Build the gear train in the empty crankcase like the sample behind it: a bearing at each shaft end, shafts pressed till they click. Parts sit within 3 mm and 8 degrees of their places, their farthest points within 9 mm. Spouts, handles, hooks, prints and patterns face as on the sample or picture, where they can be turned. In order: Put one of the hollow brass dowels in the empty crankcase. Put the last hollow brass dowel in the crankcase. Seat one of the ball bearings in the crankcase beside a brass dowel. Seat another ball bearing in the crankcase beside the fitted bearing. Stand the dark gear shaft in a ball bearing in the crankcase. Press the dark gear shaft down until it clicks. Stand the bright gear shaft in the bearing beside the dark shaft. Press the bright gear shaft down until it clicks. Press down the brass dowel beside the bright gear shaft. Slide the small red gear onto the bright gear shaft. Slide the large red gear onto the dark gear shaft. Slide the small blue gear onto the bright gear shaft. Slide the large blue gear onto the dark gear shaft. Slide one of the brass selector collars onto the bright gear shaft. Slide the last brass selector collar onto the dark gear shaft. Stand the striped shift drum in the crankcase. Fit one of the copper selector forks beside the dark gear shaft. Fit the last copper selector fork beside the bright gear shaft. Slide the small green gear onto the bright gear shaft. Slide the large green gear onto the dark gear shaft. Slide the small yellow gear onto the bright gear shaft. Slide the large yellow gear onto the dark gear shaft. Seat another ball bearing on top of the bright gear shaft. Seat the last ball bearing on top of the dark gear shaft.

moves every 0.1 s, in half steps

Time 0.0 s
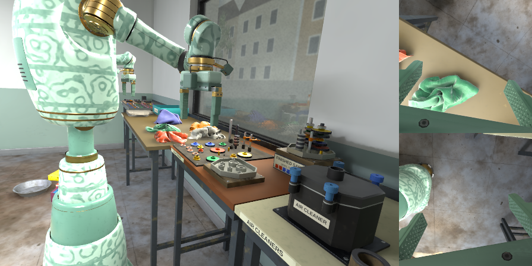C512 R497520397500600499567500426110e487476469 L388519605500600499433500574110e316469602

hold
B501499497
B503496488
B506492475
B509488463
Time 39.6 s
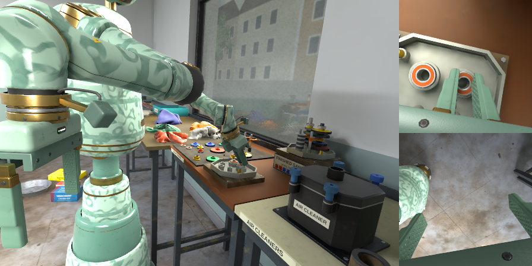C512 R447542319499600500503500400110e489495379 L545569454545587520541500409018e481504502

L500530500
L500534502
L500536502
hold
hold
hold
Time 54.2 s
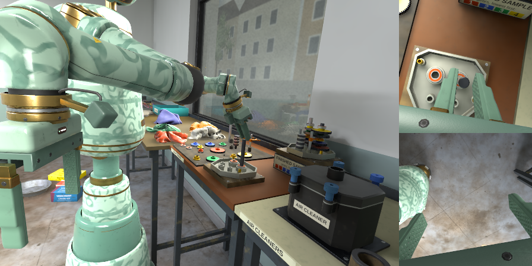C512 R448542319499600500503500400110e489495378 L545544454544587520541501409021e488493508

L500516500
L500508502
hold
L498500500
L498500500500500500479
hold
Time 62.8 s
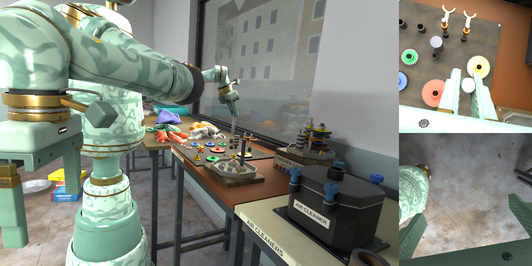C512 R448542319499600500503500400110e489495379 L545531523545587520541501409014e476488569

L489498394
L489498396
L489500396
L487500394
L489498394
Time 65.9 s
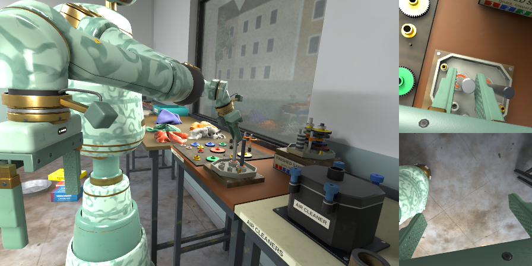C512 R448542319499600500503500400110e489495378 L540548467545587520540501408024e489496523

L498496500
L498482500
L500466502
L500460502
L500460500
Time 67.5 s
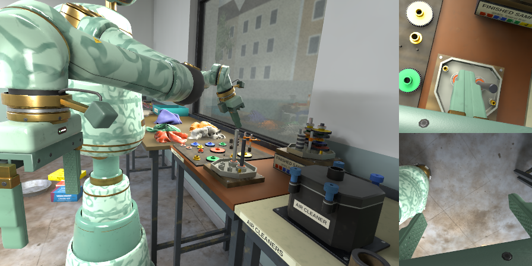C512 R448542319499600500503500400110e489495378 L540535467544587520540501408000e491489524

L500508500
L500518500
L498522502
L498522502
L498532502
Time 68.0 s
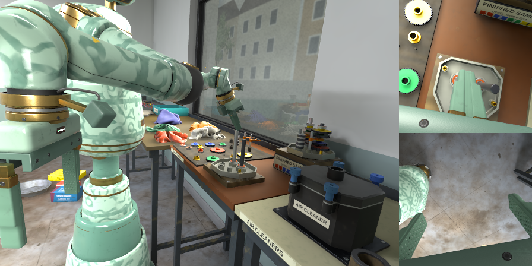C512 R447542319499600500503500400110e489495379 L540538467545587520540500408000e490491524

L500536502
L500538502
L498538502
L498540504
hold
hold
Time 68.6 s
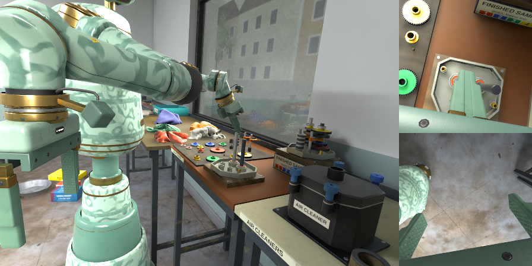C512 R447542319499600500503500400110e489495379 L540539466547586520540500408000e490492523

L498516504
L496498504
L496494500
L496494500500500502521
hold
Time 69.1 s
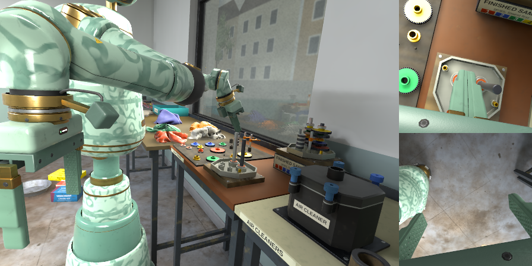C512 R448542319499600500503500400110e489495378 L539539467544587520540501408013e490492524

hold
hold
hold
L500510500
L498518500
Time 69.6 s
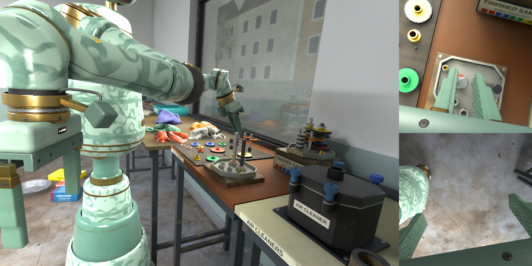C512 R448542319499600500503500400110e489495378 L539539467544587520540501408021e490492524

L498516500
L500510500
hold
hold
L498498500500500500479
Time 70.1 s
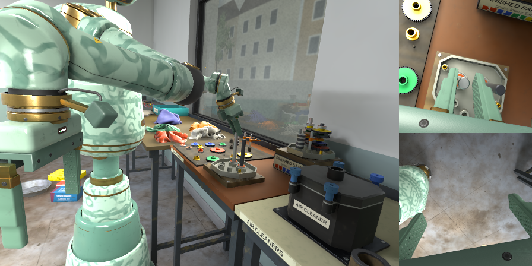C512 R448542319499600500503500400110e489495378 L539542467544587520540501408021e490493523

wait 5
L500498500
L500496500
hold
hold
L500496500500500498510
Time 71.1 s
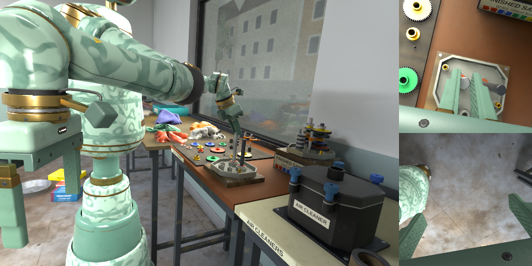C512 R448542319499600500503500400110e489495378 L539542467544587521540501408015e490493524

L500496500500500498508
hold
L498500500
L498492500
L498478500
L500470504500504500500
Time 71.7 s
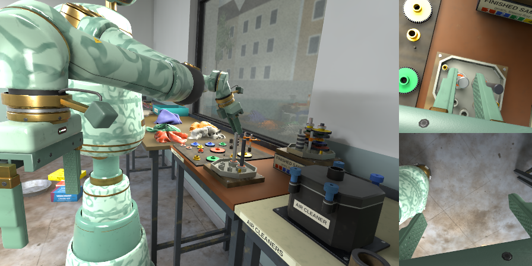C512 R448542319499600500503500400110e489495378 L539539467545587521540501408022e490492524

L502468512500512500500
L502476516500520500500
L502486516500528500500
L502494514500534500500
L502498512500536500500
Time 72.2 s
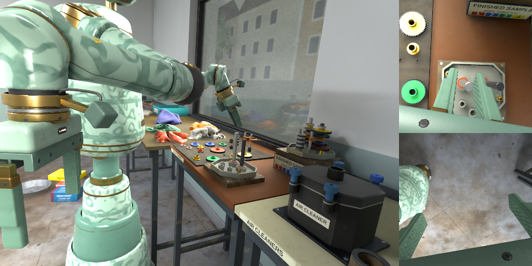C512 R448542319499600500503500400110e489495378 L540534470548587511520501402022e490490533

L502500514500534500497
L502502514498534500500
L500506514498536500500
L500510514500536500500
L500518512500532500500
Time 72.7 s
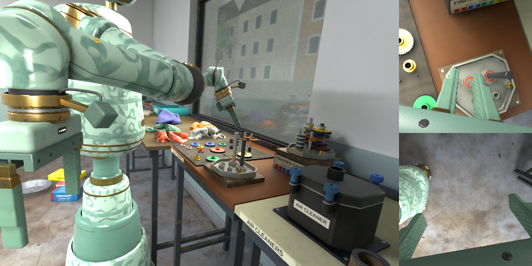C512 R448542319499600500503500400110e489495378 L540536474549587494487500401019e487493544

L500530512500528500500
L500554512500520500500
L500582510500510500500
L500596506
L500594502
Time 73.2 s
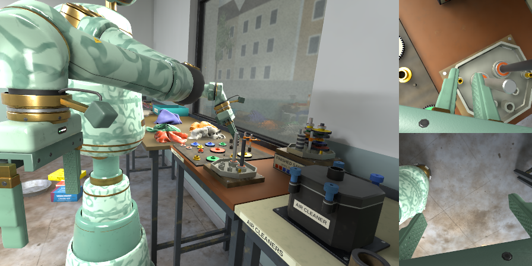C512 R448542319499600500503500400110e489495378 L541553476547587487472500404019e482501548

L498578500
L498554500
L498530500
hold
hold
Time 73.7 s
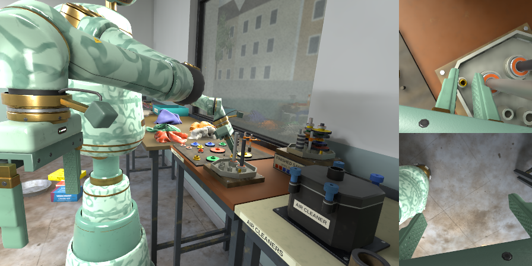C512 R448542319499600500503500400110e489495378 L541566476547587486472500404019e479507546

hold
hold
L498504502
L498510502
L498514500
L498514500
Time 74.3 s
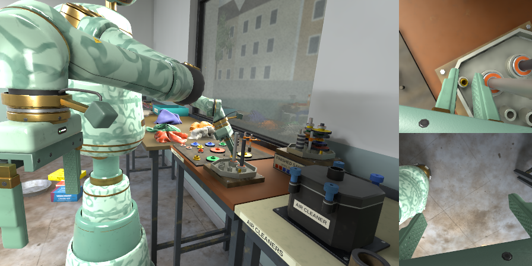C512 R448542319499600500503500400110e489495378 L540567476547587487472500404019e479508546

L498510500
L500504500
hold
hold
L498500500500500500481
